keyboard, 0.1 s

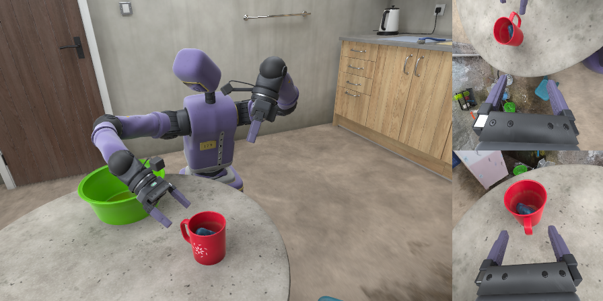R -141 427 556, 72 59 -36, -44 0 -90, 68. L 49 295 676, -35 87 -36, 1 39 92, 68. Camera 525, -2 44 90, 100 5 0

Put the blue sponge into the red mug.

R> a7 r16 w4
